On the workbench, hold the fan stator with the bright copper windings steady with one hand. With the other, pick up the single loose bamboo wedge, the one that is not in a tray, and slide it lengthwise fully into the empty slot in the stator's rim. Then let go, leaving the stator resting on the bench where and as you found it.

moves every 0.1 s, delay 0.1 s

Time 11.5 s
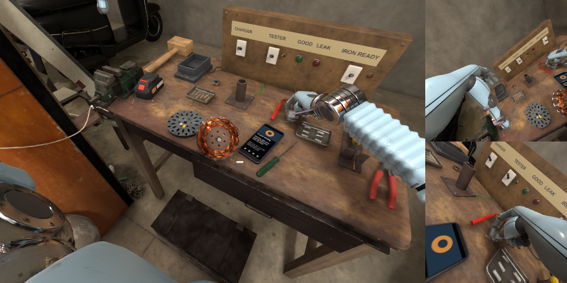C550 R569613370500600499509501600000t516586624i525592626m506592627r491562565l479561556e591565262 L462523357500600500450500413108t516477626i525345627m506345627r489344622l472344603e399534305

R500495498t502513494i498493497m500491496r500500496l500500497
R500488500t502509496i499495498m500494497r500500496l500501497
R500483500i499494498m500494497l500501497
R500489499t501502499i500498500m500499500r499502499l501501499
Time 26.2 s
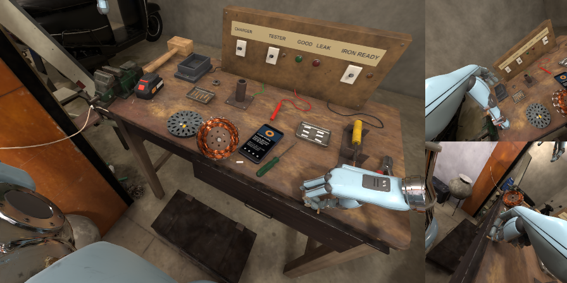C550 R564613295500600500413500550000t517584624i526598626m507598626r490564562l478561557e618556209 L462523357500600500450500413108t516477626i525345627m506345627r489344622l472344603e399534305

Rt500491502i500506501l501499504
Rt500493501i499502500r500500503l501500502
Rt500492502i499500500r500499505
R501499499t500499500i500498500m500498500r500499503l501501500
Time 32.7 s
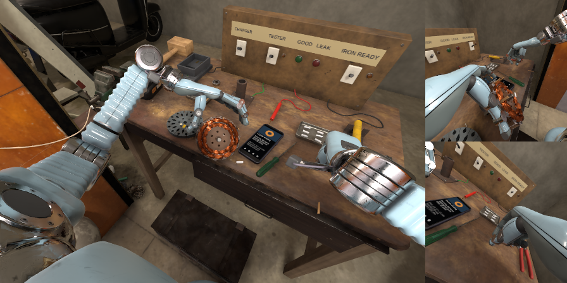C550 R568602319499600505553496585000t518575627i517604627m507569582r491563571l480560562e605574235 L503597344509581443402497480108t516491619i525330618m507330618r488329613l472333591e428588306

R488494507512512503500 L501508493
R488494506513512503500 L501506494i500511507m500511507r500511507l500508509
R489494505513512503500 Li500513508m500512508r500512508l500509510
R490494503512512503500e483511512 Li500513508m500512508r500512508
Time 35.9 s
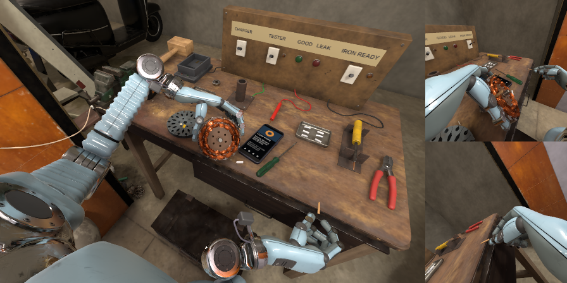C550 R561616285548526584587500450000t518575627i517604627m507570582r491563571l480560562e531616199 L504601342510581443402497480108t516479626i525345626m506350627r489357622l472355606e428591303

R502500502
R503500505
R504500507
R505500508
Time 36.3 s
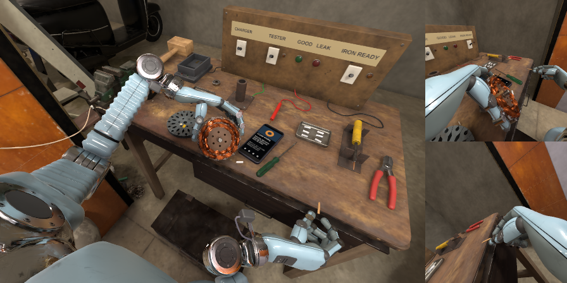C550 R562616287548526584587500450000t518575627i517604627m507570582r491563571l480560562e532616200 L504601342510581443402497480108t516479626i525346626m506350627r489357622l472355606e428590303

R505500507
R503500504 Li498527506
hold
R501500501i500499500
Rt498500499 Lm500512503
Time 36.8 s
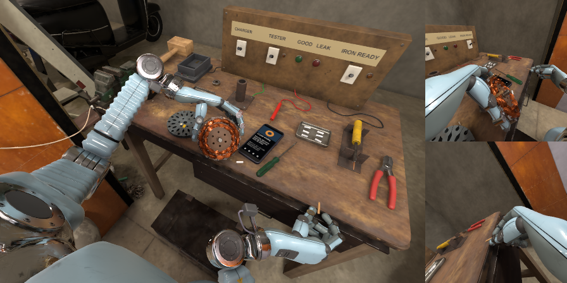C550 R563616289548526584587500450000t518575627i517604627m507570582r491563571l480560562e532617203 L504600342510581443402497480108t516479626i525346626m506350627r489357622l472355606e428591303

hold
Rt497500499
Rt498500500i500499500
Rt499503501i501495501
Rt499505500
Ri500495500
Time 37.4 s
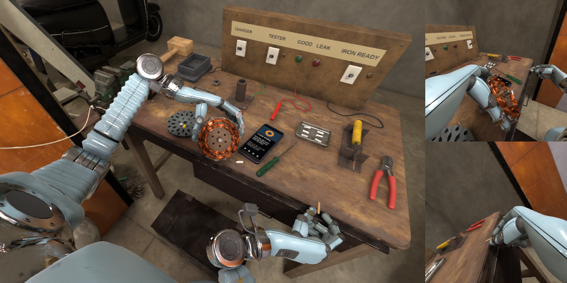C550 R563616289548526584587500450000t517575627i517603627m507570582r491563571l480560562e532617203 L504600342510581443402497480108t516479626i525346626m506350628r489357622l472355606e428591303

Rt499499499i500494500
hold
Ri501495500
Rt499504500
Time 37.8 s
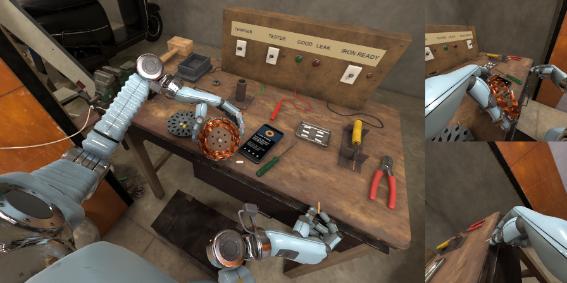C550 R563616289548526584587500450000t517575627i518597628m507570582r491563571l480560562e532617203 L504600342509581443402497480108t516479626i525346626m506350628r489357622l472355606e428591303

Rt499505500
hold
Rt499496500i500498499
Rt499500500i501493498m500498497r500500498l500501498
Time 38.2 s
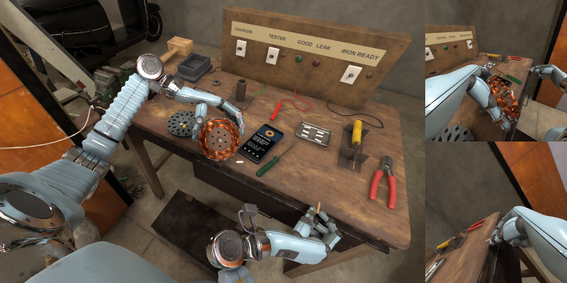C550 R563616289548526584587500450000t517576627i518595628m507572582r491563571l480560562e532617203 L504600341510581443402497480108t516479626i525346626m506350628r489357622l472355606e428591303

Rt499504498i501489496m500498496r500500496l501500496
Rt499511495i502485496
Rt500512495m500499496r500500496l501500496
Ri501493498m500499496r499500496l501500497
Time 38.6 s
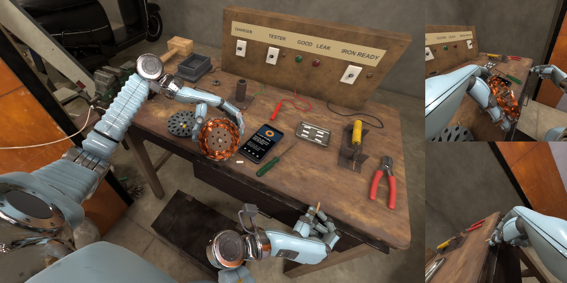C550 R563616289548526584587500450000t518576627i519589626m507571581r491563568l480560559e532617203 L504600341510581443402497480108t516479626i525346626m506350628r489357622l472355606e428591303

Ri501494498m500499496r499500496l501500497
Rt499508497r499500496l500500497
Rm500499496r500500496l500500497 Lt500489503i498522505m501511502
R499499497t498497501i499505502m500499500r500500499l501500500 Lt500495501i499511503m500505501
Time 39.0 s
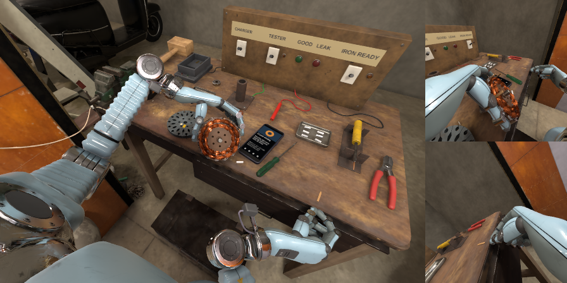C550 R563616289548526584587500450000t518578626i519589626m507570580r491562563l479561555e532617203 L504600341510581443402497480108t516479626i526346626m506350628r489357622l472355606e428591303

R496496493t499498500m500499502r500501510l501500508 Lt500501500i500499500m500499500
R495490490l501500509 Lt500503499i500497500m500497500r500497500l500498500
R495484491e503500498 Lt499505497i500496500m500496500r500495500l501498502
R496484494i500501500e506501502 Lt499508494i499490495m500488495r500485497l500487493
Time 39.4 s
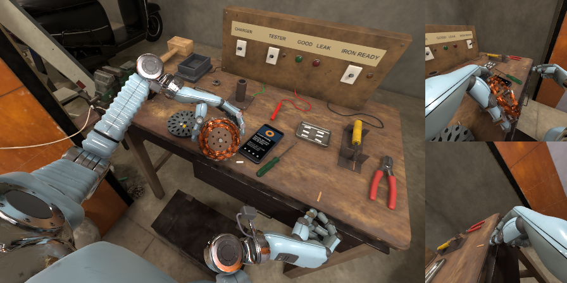C550 R562614286548526584587500450000t518576626i518593628m507569582r491562570l479560561e532616201 L504601341509581443402497480108t517481625i526343625m507348628r489356622l472354606e428590303

R498489496t498500500i501501500m499500500 Lt500506494i499491494m500487493r500483494l500487491
R499494498t498496501i501499499 Li499495496r500485495
Rt499499499i501498499m499499497r500500497l501500497 Lt500502497i499500500m500497498r500491497
Rm500499496r500499496 Li500502501r500496499l500498499
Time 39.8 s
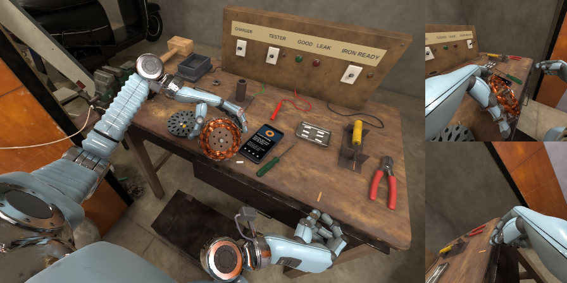C550 R560609284548526584587500450000t517575627i519593627m506569581r491563572l479561563e533617201 L504601341509581443402497480108t516489620i525333620m507335622r489338618l472341599e428590303

Rm500499496l501500496 Lt500503497
Rt500502499i501497499m500499496r499500496l501500497 Lt500504497l500498498
Rt500504501i500502501m500501504r499501503l501500503 Lm500501500
Rt499504501i499503501
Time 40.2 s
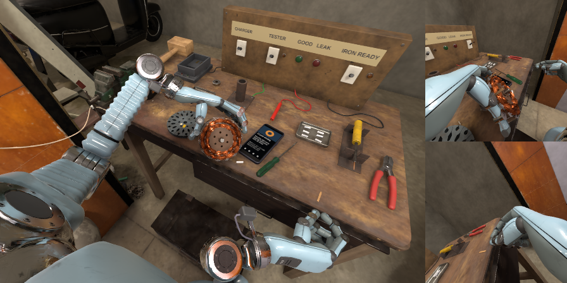C550 R560609284548526584587500450000t517575625i520591626m506568577r491562567l479561559e533617201 L504601341509581443402497480108t517488620i525335621m507334622r489334617l472338597e428590303

Rt499499502i499505502m500501504r500500503l500500502 Lt499504496
Rt499494502i499509503m500502508r500500501l501500501
Rt499474503i500535505m499517532 Lt499504496
Rt499464502i501551501m499559548l501500501 Lt499505496
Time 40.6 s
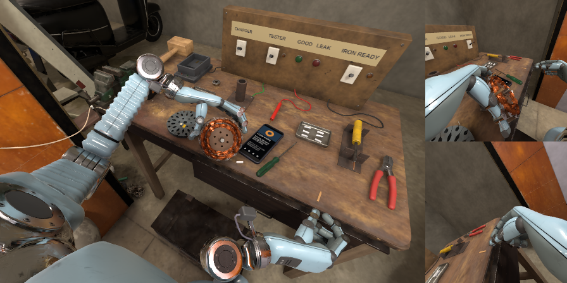C550 R560609284548526584587500450000t517573628i519596629m506570581r490563571l479561562e533617201 L504601341509581443402497480108t516488620i525335621m507335622r489334617l472337596e428591303

Rt499460498i505540498m498572539
Rt501472497i506521497m500557514 L500500500t500506496
Rt501484496i505513496m503526499 Lt500501499
Rt500492498m503516497 Lt500498501
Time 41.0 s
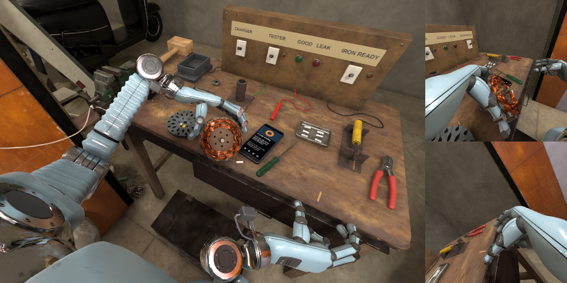C550 R560609284548526584587500450095t516531629i523646630m504639630r490563572l479561563e533617201 L504601341509581443402497480108t516489620i525335621m507335622r489334617l472337596e428591303

hold
Rt500498499
Rt500498499i500501500 Lt500499501
Rt500499500i500499500m500499500
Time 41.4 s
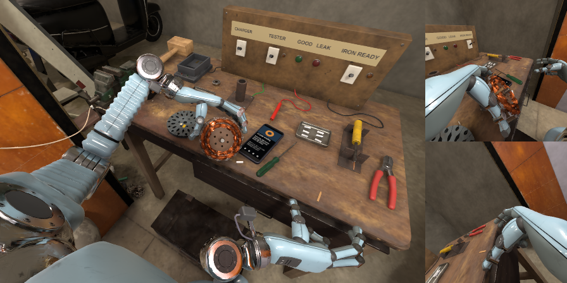C550 R560609284548526584587500450108t516524627i526654627m507654628r490563572l479561563e533617201 L504601341510581443402497480108t516488620i525335621m507335622r489334617l472337596e428591303

R501497504498498499500t500507501i500488500m500488500
R501492512495495498500t500512500
R500488520492492498500t500519501i500488500m500489500
R500485525489490498500t500510500i500488500m500488500
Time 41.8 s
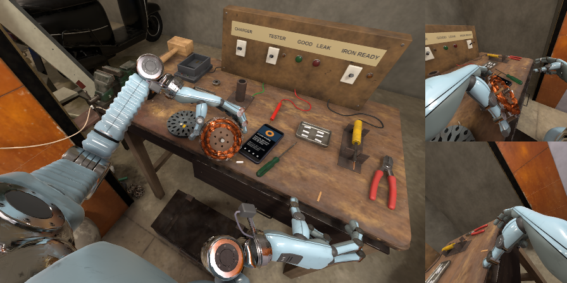C550 R561607287546529584588496453098t516530628i525645627m507645628r490563572l479561563e534617202 L504601342510581443402497480108t516487621i525335621m507335622r489334617l472337596e428591303

R500484528488488497500t500507500i500488500m500488500
R499485528488488496500t500504498i500488500m500488500
R498486527488488496500t500506499i500488500m500488500e510499517
R497487526487487497500t500509500i500488500m500488500e510499518
